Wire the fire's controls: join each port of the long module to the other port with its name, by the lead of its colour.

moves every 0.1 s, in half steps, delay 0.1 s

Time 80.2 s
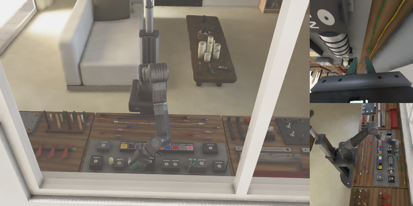C539 R468835525435575489516500401024e506722591

R496530491497490507500
R497514496
hold
hold
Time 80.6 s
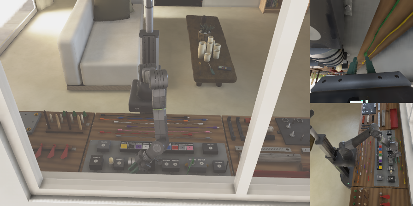C539 R467843523431571482525500403024e506728588

hold
hold
R487504496500502500500
R471512489
R458520484500504500500
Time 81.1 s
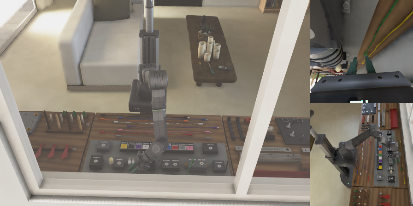C539 R465843522431571483524500403024e505729587

R451522479500504500500
R449524477500504500500
R452524481500504500500
R464524484
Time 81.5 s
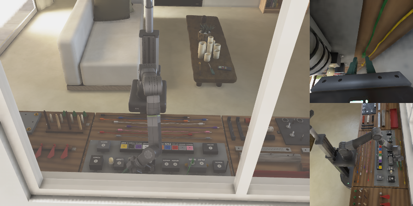C539 R455849517431571485521500402024e499736583

R479522488498502500500
R489518494
R490518502502500500476
R498504500500500500500
